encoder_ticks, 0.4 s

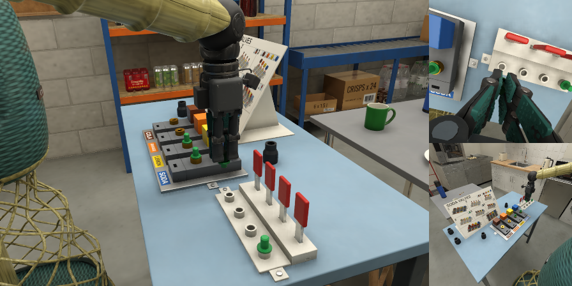R joints 154 64 21 117 -73 -74 33, 605 -448 123, 0 -2 -100, 3 -100 2, 7. Torso joints 592. Base. Camera 445 -998 405, 23 88 -42, 96 -27 -4
3803,2773,2284,3383,1221,1210,2429,7,592,0,0,2048

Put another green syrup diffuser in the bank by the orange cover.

3755,2684,2357,3446,1265,1264,2544,0,592,0,0,2048
